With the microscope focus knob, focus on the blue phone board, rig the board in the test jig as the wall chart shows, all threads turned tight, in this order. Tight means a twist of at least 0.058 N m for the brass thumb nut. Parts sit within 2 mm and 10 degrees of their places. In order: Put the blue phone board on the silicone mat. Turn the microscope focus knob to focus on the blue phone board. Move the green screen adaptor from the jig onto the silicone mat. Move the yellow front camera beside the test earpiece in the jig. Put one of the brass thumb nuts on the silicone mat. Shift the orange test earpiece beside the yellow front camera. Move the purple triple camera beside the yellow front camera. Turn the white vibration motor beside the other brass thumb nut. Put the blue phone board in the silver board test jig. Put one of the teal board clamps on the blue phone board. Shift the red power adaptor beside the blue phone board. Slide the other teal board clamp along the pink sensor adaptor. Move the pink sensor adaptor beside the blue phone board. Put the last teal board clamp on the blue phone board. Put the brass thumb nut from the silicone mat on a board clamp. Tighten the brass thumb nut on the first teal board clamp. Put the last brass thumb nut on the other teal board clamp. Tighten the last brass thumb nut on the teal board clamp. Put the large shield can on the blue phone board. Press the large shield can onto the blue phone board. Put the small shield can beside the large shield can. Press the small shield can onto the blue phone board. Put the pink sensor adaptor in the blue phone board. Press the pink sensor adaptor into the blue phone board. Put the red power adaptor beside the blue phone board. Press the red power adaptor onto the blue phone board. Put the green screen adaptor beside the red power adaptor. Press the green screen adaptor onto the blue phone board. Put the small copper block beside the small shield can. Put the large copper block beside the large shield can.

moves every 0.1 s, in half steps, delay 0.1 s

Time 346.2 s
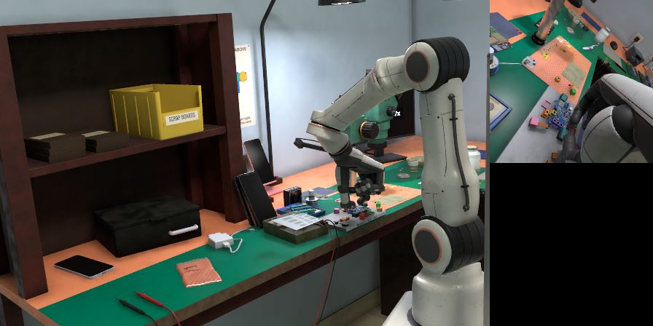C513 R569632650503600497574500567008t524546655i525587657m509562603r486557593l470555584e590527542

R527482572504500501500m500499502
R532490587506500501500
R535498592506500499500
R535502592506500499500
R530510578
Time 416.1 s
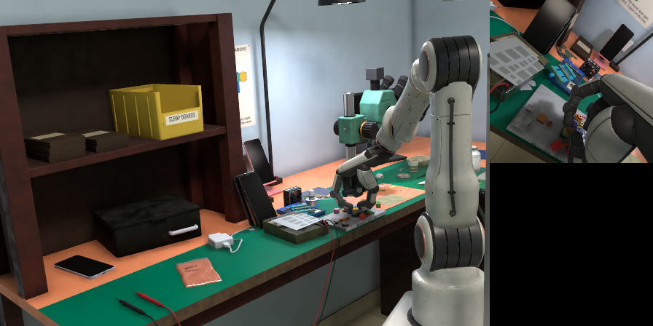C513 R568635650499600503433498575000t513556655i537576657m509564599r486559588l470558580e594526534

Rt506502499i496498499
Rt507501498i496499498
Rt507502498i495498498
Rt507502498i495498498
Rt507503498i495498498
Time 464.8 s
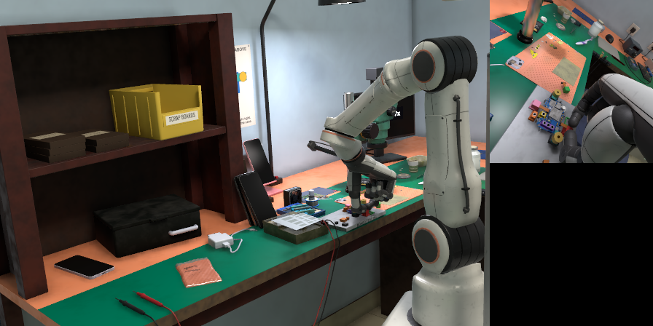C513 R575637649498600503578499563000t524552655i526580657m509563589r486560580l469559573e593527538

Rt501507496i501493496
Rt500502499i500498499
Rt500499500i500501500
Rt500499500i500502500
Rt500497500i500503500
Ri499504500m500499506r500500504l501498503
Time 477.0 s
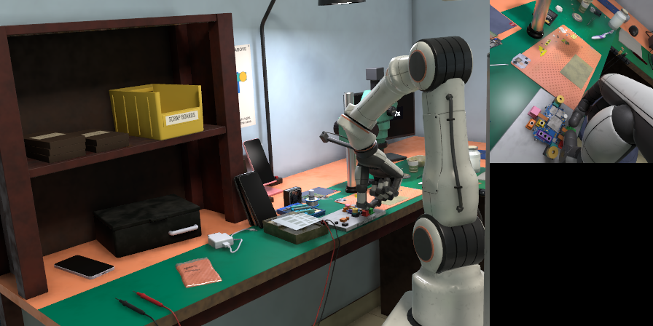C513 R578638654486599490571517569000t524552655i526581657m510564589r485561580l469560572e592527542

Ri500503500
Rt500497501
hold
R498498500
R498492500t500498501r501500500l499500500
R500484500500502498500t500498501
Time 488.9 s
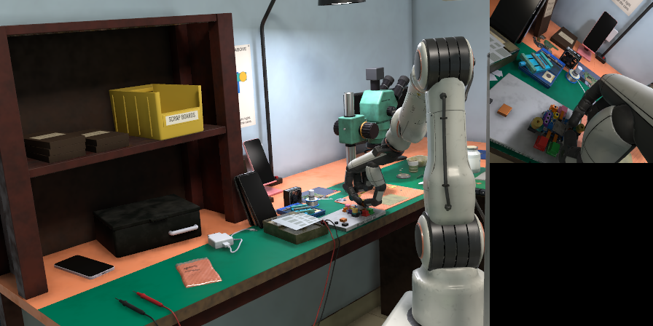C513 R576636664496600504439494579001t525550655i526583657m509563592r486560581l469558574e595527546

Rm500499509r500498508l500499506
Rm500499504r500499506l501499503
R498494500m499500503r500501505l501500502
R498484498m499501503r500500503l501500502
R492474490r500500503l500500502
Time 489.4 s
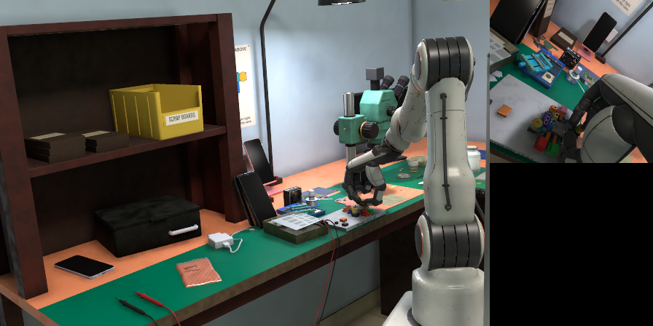C513 R576636664496600504439494579002t525549655i526584657m509561604r486558592l470556581e595527546

R481466475498498498500l500500503
R466468460497494497500
R456482447495494497500
R450496440495494497500
R448500437495492497500
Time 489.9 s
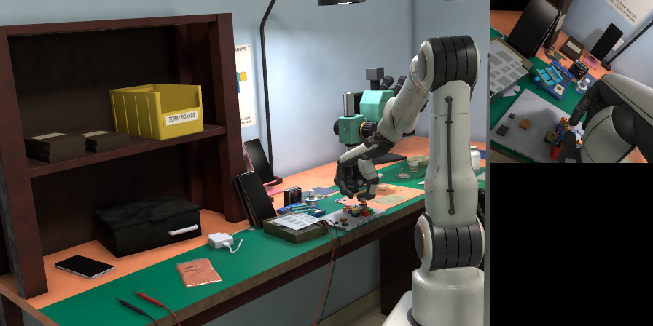C513 R568629654498600502436498577003t525549655i526585657m508562605r486557594l469556584e594526536

R453502444495492497500
R461506454494494499500
R474506470496496499500
hold
R498498498
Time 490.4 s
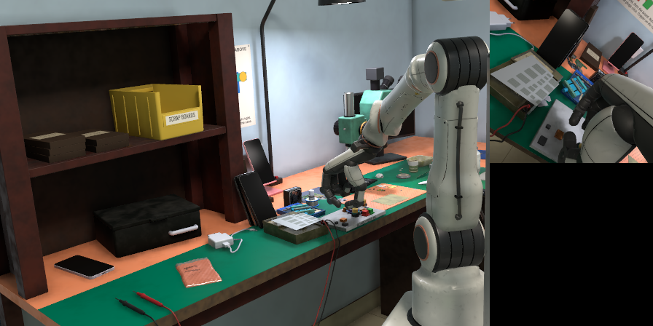C513 R558630642501600499432502573003t525549655i526585657m508562605r486557594l469556584e595527527

hold
R500500500
hold
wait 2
R498500502
hold
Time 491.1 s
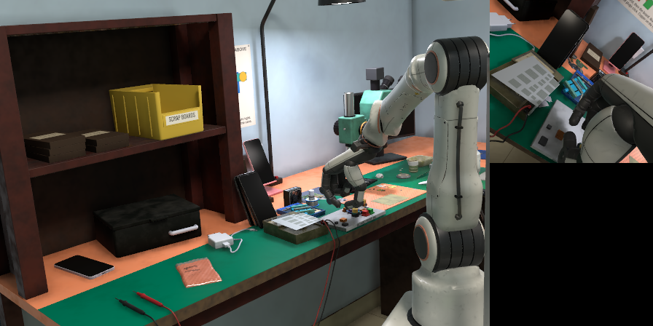C513 R558630642501600498432502573003t525549655i526585657m508562605r486557594l469556584e595527527

hold
hold
R500516498
R500534500
R498538500
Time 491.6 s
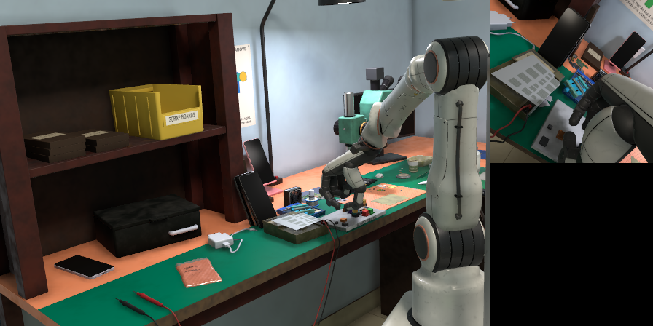C513 R558633642501600498432502573003t525549655i526585657m508562605r486557594l469556584e595527528

R500528500
R500518498
R500510500
hold
hold
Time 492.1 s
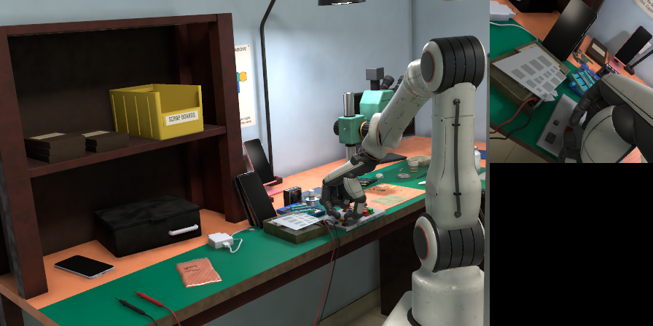C513 R558639642501600498432502573003t525549655i526585657m508562605r486557594l469556584e595527531

hold
hold
hold
R500498498
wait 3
Rt500505500i500494500
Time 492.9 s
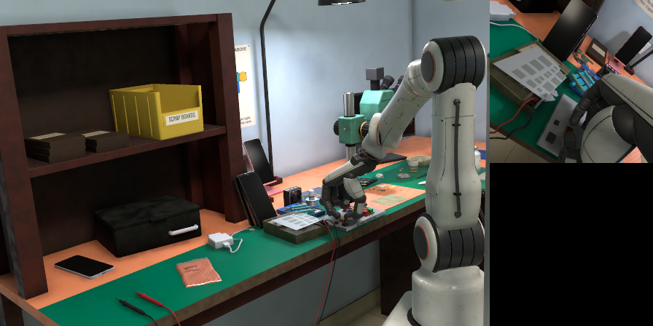C513 R558639642501600498432502573003t525549655i526585657m508562605r486557594l469556584e595527531

hold
Rt500505500i501494500
Rt500501498i500497498
Rt501505497i501494496m500500497r500500497l501500498
Rt501508495i502491494m500500495r500500496l501501496
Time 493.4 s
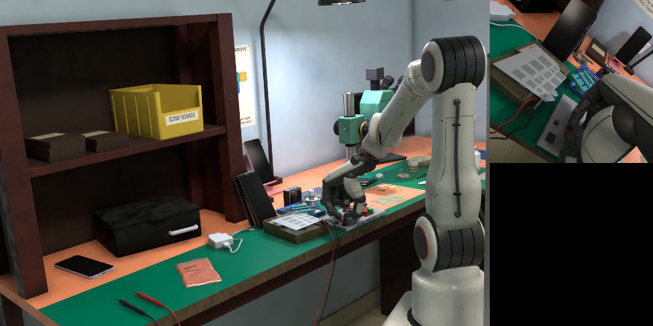C513 R558639642501600498432502573000t524551655i526581658m509562605r486557594l469556584e595527531

R502494500t501510495r500500496
R502484500i501491495m500500495r500500496l501501496
R500474500m500500496r500500496l501501497
R498468500m500500496r500500496l500501497
R508468510m500500496r500501496l500500497
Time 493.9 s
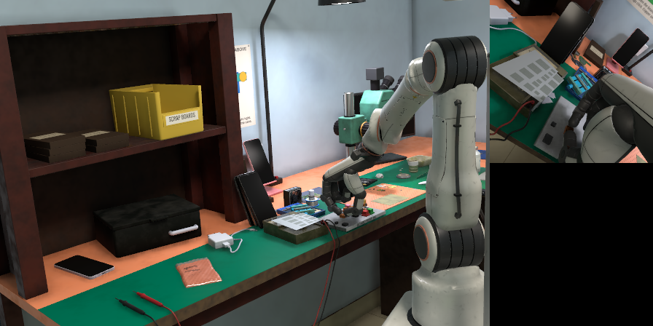C513 R558635642501600498432502573000t524551655i526581657m509562597r486557587l470558578e595527529

R526472530500502500500m500500496r500501496l500501497
R542480552m500500496r500501496l500501497
R551492565498502500500m500501496r499501497l500501497
R551500565498504500500
R547504558m500502498r499502498
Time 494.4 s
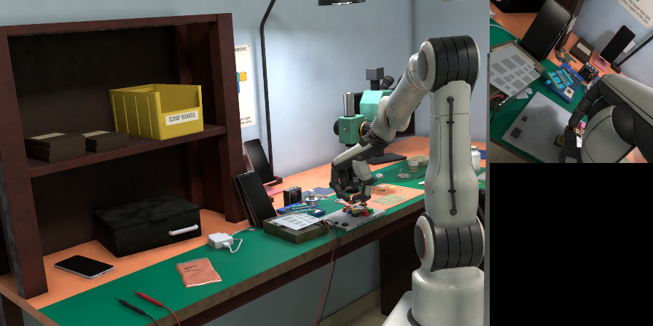C513 R567630654500600497433502574000t524551655i526581657m509563590r486559581l469559573e594526536

R531504538
R513502517
hold
hold
hold
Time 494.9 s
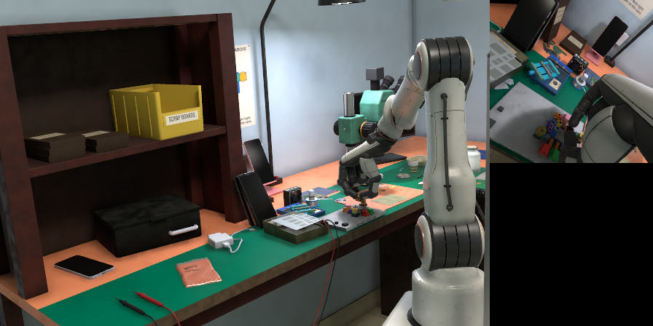C513 R573631661500600497434502575000t524551655i526581657m509564589r486560580l469559573e595527545

R500508498502506500500
R500516498504510501500
R500520498
R500518498
R500516498
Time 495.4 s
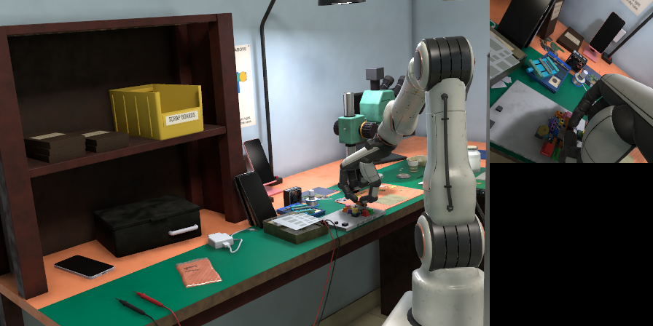C513 R573634661500600499437501578000t524551655i526581657m509564589r486560580l469559573e595527544

R500510500
hold
hold
hold
R500498498500502500500
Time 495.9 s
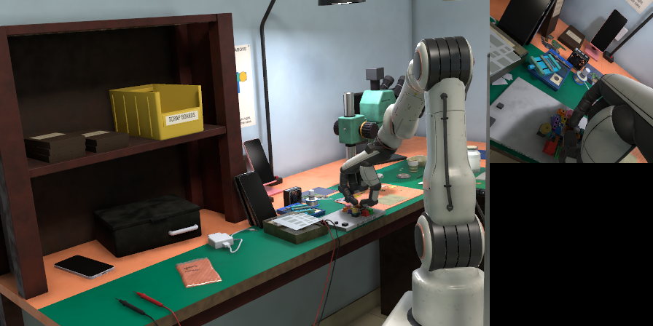C513 R573636661500600499437501578000t524551655i526581657m509564589r486560580l469559573e595527545

R499496496
R498498498500502500500
hold
hold
R500500498
hold
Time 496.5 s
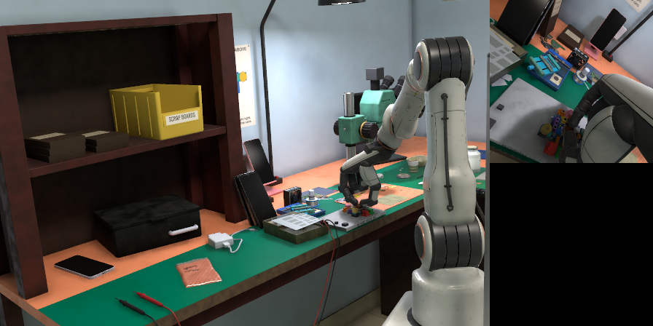C513 R573636660500600499438501579000t524551655i526581657m509564589r486560580l469559573e595527544

hold
Rt501508496i501493497r500501499
Rt500503499i500498499
Rt500499500i500501500r500499500
Rt500498500r500499500
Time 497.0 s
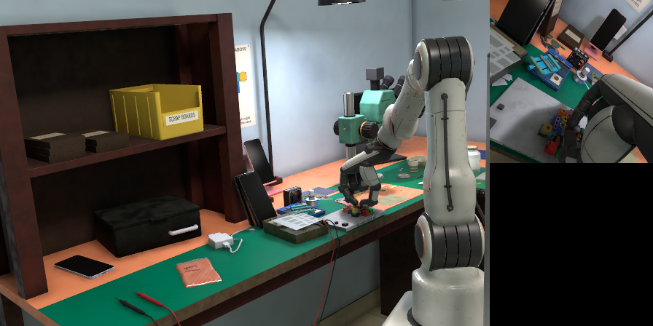C513 R573636660500600499438501579000t524551655i526581657m509564589r486561580l469559572e595527544

Rt500497500i500502500
Rt500495500i499506500m500499505r500499502l501498503
Rt500497500m500498510r500498509l501497508
Rm500497511l500499506
Rm500498506r500499504l500499503
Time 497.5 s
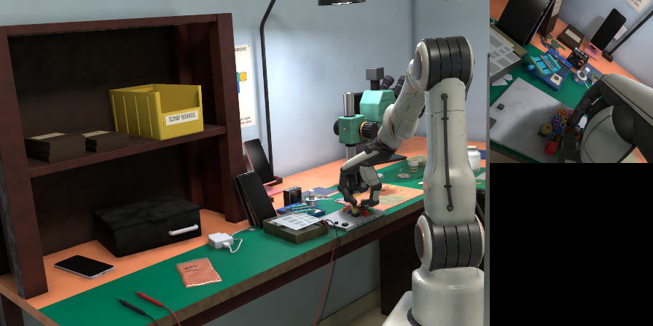C513 R573636660500600499438501579007t524546655i525587657m509563595r486558584l470557576e595527544

Ri500500499m500499504r500500503l500500502
R500498500m500500503r500500503l501500502
R500490500m500501503r500500503l501500502
R500480498m500501502r500500503l501500502
R500474498m500501502r500500503l500500502
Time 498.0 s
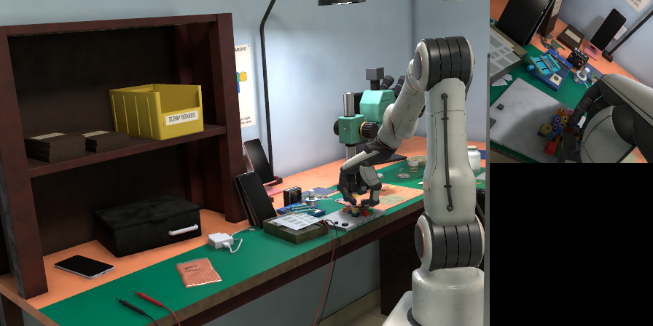C513 R573636660500600499438501579007t524546655i525588656m509561603r486557591l470556581e595527544

R502472500500502500500m500501502l500500502
R508468500498516500500
R515464497498534500500l501499501
R521456497498544500500
R523452497497550497500
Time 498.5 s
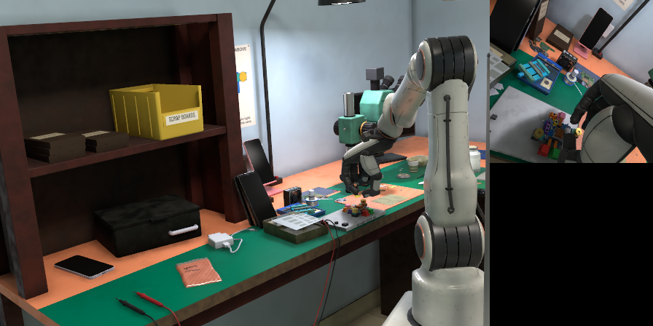C513 R575627660500600498449502586008t524546655i525588656m509562605r486557594l470556584e594527538

R525450499497552497500
R525450499497550497500
R525450497497550497500
R523452499497548497500
R518460500498540500500
